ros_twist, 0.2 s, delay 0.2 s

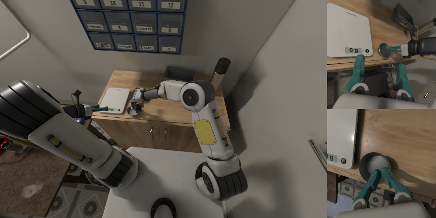R 422 219 52, 26 26 -93, 44 -89 -12, 2. L 341 373 157, 63 -52 -58, -35 -85 39, 72. Camera 12 9 692, 55 5 -83, 9 -100 0

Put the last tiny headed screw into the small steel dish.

right_twist: {linear: {x: 0.000, y: 0.000, z: 0.000}, angular: {x: 0.00, y: 0.00, z: 0.00}}
right_gripper: {position: 0.003}
left_twist: {linear: {x: 0.000, y: 0.000, z: 0.000}, angular: {x: 0.00, y: 0.00, z: 0.00}}
left_gripper: {position: 0.072}
